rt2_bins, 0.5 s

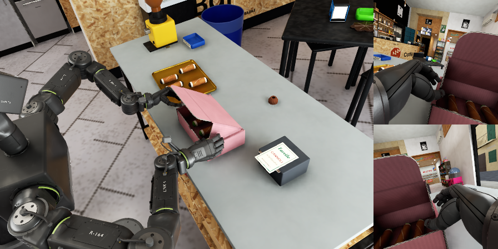R 598 -60 104, 58 68 -46, 82 -47 33, 42, tips 13 12 105, 17 67 106, 3 67 105, -11 67 102, -23 68 92. L 576 176 104, 70 -55 -46, -71 -62 -33, 19, tips 13 -23 105, 18 -53 105, 3 -56 105, -11 -56 102, -23 -58 91. Base. Camera 379 -653 812, 17 69 -70, 92 -36 -13

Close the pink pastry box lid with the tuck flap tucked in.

0 101 112 176 112 92 132 121 128 128 128 128 129 128 128 128 128 128 128 128 128 128 128 140 160 136 116 165 114 193 128 128 128 127 127 128 128 128 128 128 128 128 128 128 128 128 128 128
